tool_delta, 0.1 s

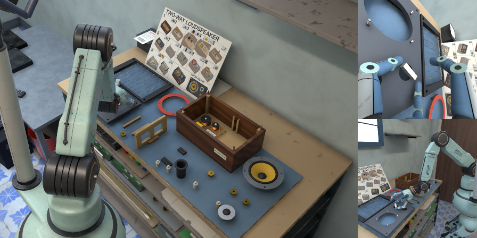R -254 1053 1243, 3 54 84, 88 -42 24, 69, tips 0 -43 145, 33 19 147, -40 25 145. Base. Camera 1115, 0 70 72, 100 0 0

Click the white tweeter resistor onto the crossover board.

R496497502500499499496t500503502i501501500m502496501
